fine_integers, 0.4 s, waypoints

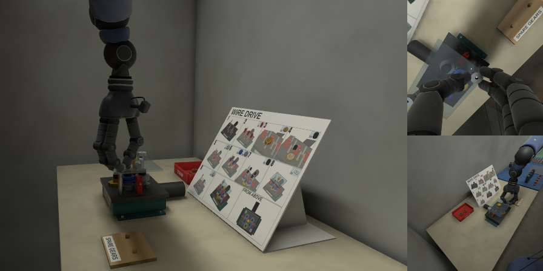R 523 -198 134, 0 0 -100, -85 -53 0, 14, tips 0 -19 176, 15 17 178, -15 18 178. Camera 340 -1029 323, 44 89 -14, 90 -44 3
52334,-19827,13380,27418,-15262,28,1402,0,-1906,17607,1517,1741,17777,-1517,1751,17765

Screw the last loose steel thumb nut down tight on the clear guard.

52342,-20034,13396,19595,-24497,88,13,0,-835,17206,1517,878,17476,-1517,884,17460
